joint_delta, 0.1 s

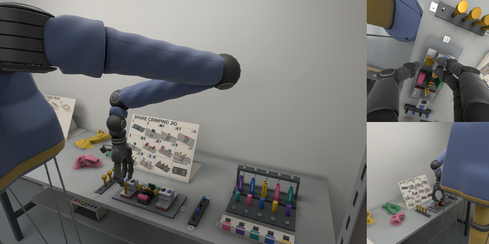R joints 76 38 -115 135 -73 -32 168, 404 -160 919, 0 0 -100, 96 28 0, 34, tips 0 -28 177, 15 31 179, -15 27 178. Torso joints 916. Base. Camera -276 -783 1543, 83 40 -38, 42 -91 -3

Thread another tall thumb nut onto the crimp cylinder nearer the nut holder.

R539470477513502517392495t500501500i500495500m500498500 B500500500
